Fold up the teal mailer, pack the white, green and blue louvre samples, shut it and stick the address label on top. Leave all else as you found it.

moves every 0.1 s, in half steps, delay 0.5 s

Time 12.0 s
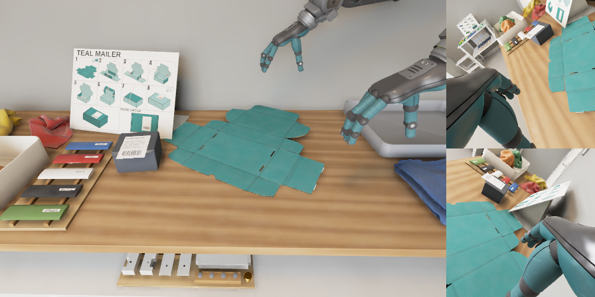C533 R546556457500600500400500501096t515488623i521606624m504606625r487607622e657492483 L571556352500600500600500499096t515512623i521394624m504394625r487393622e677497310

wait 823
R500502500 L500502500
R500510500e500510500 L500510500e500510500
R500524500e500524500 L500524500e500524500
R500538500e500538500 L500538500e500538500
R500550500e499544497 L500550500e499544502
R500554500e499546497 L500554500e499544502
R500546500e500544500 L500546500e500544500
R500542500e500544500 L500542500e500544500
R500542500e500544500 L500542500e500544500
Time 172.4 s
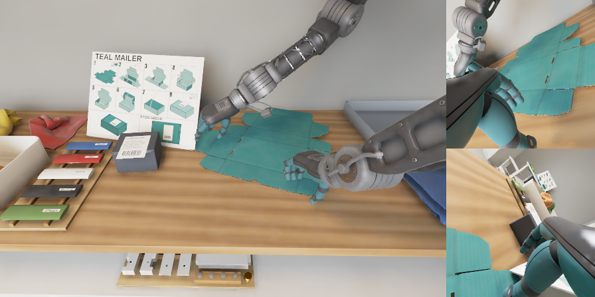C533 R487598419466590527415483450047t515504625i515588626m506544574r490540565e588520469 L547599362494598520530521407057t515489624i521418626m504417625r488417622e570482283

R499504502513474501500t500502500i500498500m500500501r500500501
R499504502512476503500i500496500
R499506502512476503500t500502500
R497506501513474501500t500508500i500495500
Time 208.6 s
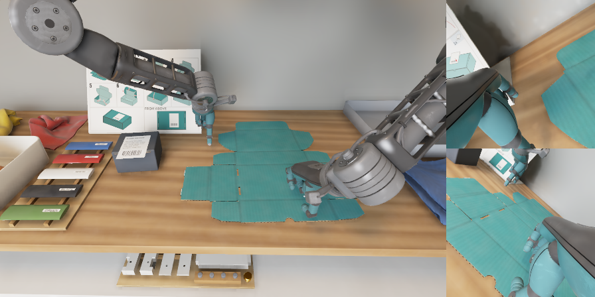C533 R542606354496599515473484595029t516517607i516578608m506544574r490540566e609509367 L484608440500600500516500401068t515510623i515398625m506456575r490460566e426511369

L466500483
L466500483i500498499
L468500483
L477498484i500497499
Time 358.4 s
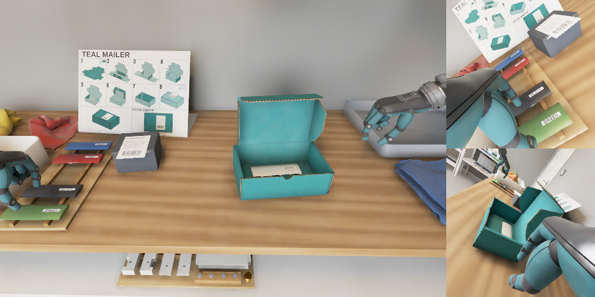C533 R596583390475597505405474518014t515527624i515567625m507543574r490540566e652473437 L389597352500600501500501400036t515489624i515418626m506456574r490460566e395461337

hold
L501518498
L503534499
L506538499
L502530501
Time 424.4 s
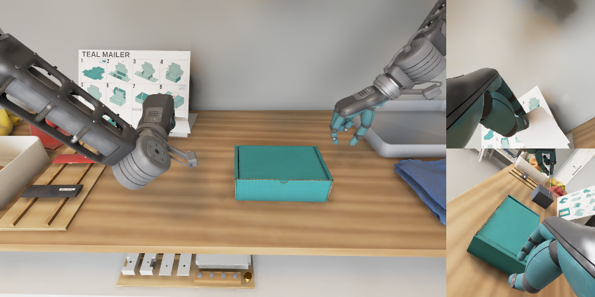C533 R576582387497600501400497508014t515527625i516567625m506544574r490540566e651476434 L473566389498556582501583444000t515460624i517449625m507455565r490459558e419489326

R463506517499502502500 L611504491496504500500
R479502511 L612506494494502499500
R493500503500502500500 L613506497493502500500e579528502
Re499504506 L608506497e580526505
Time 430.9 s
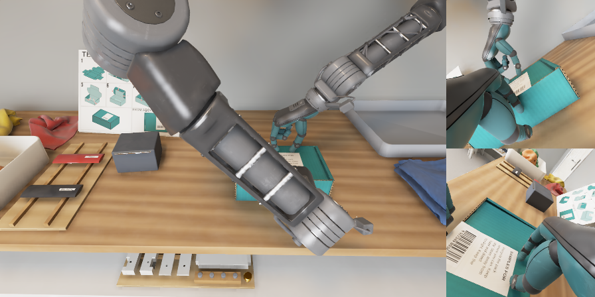C533 R540592394497600500401497513014t514526624i515567625m506544574r490540566e637498426 L540602358501589546497546411012t515473625i515434626m506456574r490460566e476506326

R505500526489496503500t502498500i500504500 L497474498490500501500t500505500i500496500
R505502526489496503500t501497500i500504500 L501476498488500500500t500504500i499496500
R506502525487496502500t501495500i500506500 L500478500488500500500t500505500i499496500
R506502528487496502500t500496500 L500482504490500501500t500504500i500496500
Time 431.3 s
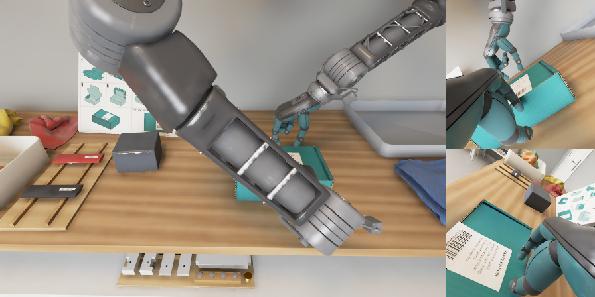C533 R542588398496600497401497510022t513520625i515571626m506544574r490540566e639495431 L540598354501591541497541409017t515476625i515431626m506456575r490460566e473502321

R506504528490496501500t500495500i500504500 L499486509490500501500t500504500i500496500
R505506526490496501500t500496500i500503500 L502488513488500500500t500504500i500496500
R506508525489496503500t500495500i500505500 L499490516488500500500t500504500i500496500
R504516524489498503500t500496500 L500494519490500501500t500505500i500495500
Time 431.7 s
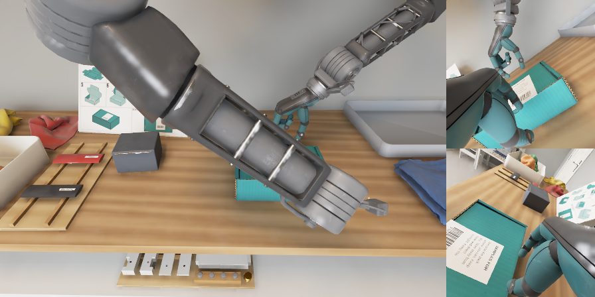C533 R543588403495599488400496508028t515517624i515577625m506544574r490540566e640494438 L540593353501594534497534406025t515481625i515425626m506456575r490460566e468498316

R505528515490498501500 L501496522491500499500t500505500i500496500
R503544502 L500496523488500500500t501505500i500495500
R501554491 L500496523488500500500t501505500i500495500
R500544481 L502496523490500501500t500505500i500495500
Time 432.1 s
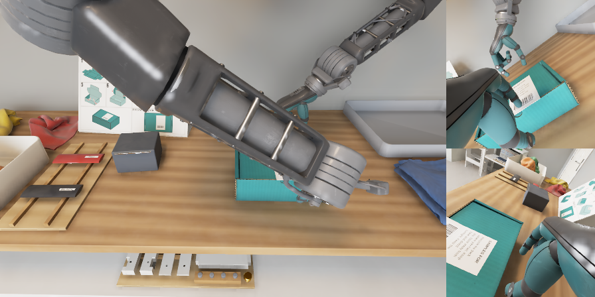C533 R544589408494598481400495505036t515512624i515582625m506544574r490540566e639492446 L540590355501597526497526403032t515486625i515421626m506456575r490460566e466495314

R500526481 L502498523490500501500t500506500i500495500
R499512483 L500498526488500500500i500496500
R501508484 L501498524488500500500t500506500i500495500e503498499
R499504490 L501498524490500501500t500504500e503502502
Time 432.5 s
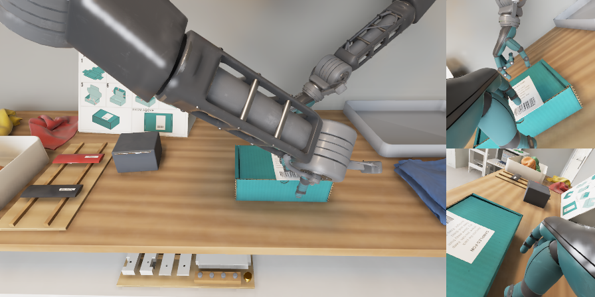C533 R545598409494597476400495505039t515509624i515584625m506544574r490540566e636495447 L540589360501598518497518402041t515491625i515415626m506456575r490460566e466493312

L500498526490500501500t500505500i500495500e502504504
L500496526490498501500e502504504
L501496524488500500500t500505500i500495500e502506504
L501498524488500500500e504508505
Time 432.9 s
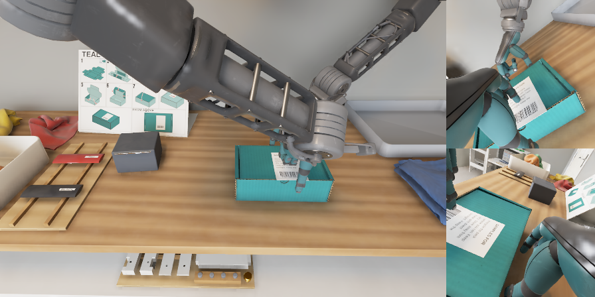C533 R545602405494597476400495505039t515509624i515584625m506544574r490540566e635498442 L540589364500600510497510401050t515498625i515409626m506456575r490460566e467492311

L500498526490500501500t500505499i500495499e503508507
L501500524490500501500
L502504523491500499500t500502500
L500512514494500499500
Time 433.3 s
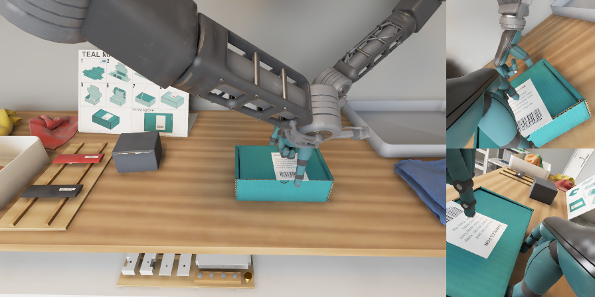C533 R545602405494597476400495505040t515509624i515584625m506544574r490540566e635498442 L540588369500600502497502400059t515503625i515403626m506456575r490460566e468493312

L499520509
L499522502
L500516500
hold
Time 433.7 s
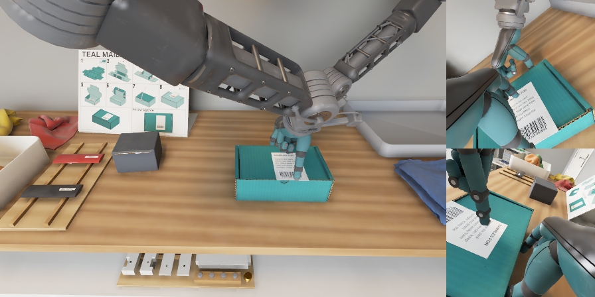C533 R545602405494597476400495505040t515509624i515584625m506544574r490540566e635498442 L541588374500600495497495400066t515508624i515398625m506456575r490460566e470494313

L500502500
hold
hold
L500502504
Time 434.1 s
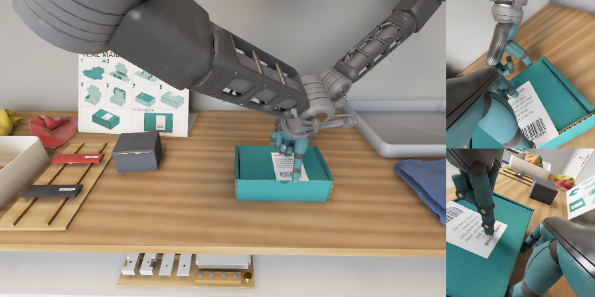C533 R545602405494597476400495505040t515509624i515584625m506544574r490540566e635498442 L541592375500600494497494400066t515508624i515398625m506456575r490460566e471496315

L500504507503500499500
L498506511504500500500i501501500
L498506511504500500500i501500500
L498504511
R500500500 L500504512
L499504513i500498499
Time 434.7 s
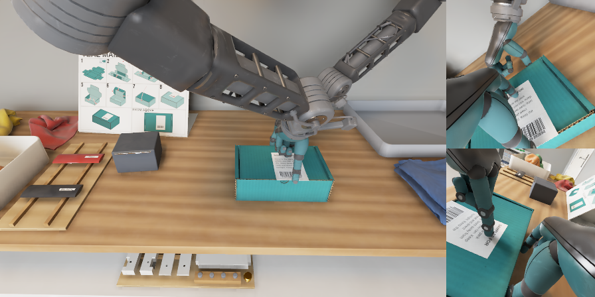C533 R545602405494597476400495505040t515509624i515584625m506544574r490540566e635498442 L541592376500600495497495400066t515508624i515399625m506456575r490460566e470496315

L500504512i500499500
L499504513i500499500
Rt501500500 L499504513i500501500
Li501502500
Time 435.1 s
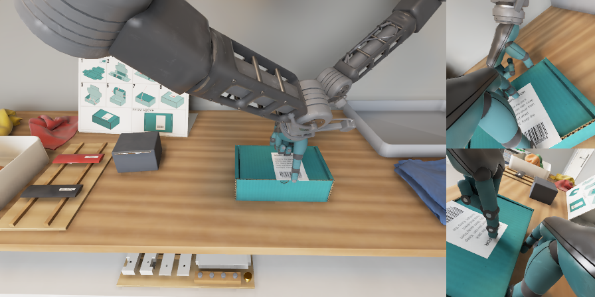C533 R545602405494597476400495505040t515509624i515584625m506544574r490540566e635498442 L541593378500600498497498400065t515508624i515400625m506456575r490460566e470497316

hold
Li501501501
Rt501500500 Li500501501
R501498503 L500504500t500501500i500502501
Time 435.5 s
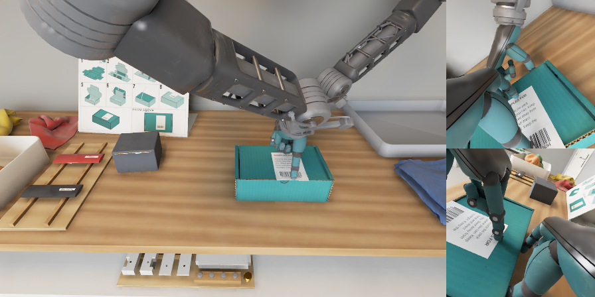C533 R545602405494597476400495505040t514509624i515584625m506544574r490540566e635498442 L541593380500600498497498400064t515508624i515401626m506456575r490460566e471498316

R509488515 L499496494499500502500
R519478523i500499500 L499488490502500501500t500501500i501501500
R529476518504502505500t500506500i500494500m500500499r500500499 L501484491i501500500
R533480504507502511500t500513499i501487499m500500497r500500497 L501486491i500494499
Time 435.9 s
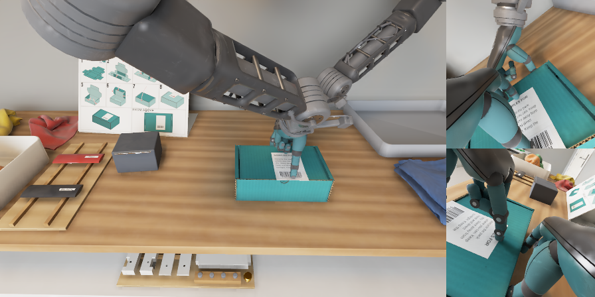C533 R545602405494597476400495505040t515509624i515584625m506544574r490540566e635498442 L541593380500600498497498400063t515508624i515403626m506456575r490460566e471498317

R539482491507502511500t500504500i500496500m500500499r499500500 L501490491503500499500i499493498
R539484494510502511500t500499500i500502500m500500501r500500501 L500490493
R541484495510502511500 Li500497499
R544484490510504511500
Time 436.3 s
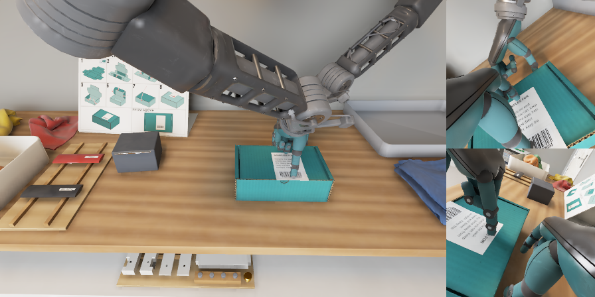C533 R548598409493597478400493505038t515510624i515583625m506544574r490540566e639494443 L541591379500600499497499400063t515509624i516405626m506456575r490460566e470497315

R546484491510504511500 Li500499500
R546486491511504512500 L500500500
R543486491511502512500t500502500i500498500e500460427 L500500504
R542484486510504514500t500508500i500493500m500500499r500500499e508468476 L500500514502500501500
